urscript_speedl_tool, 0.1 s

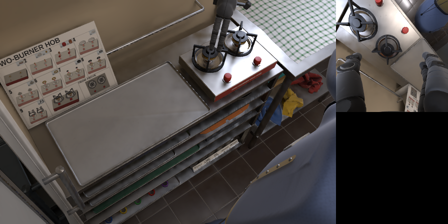R 248 953 979, -1 100 0, -26 0 -96, 152, tips 0 -92 177, 15 90 178, -15 90 178. Base. Camera 1229, 4 85 53, 100 -4 0

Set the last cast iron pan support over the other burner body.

halt
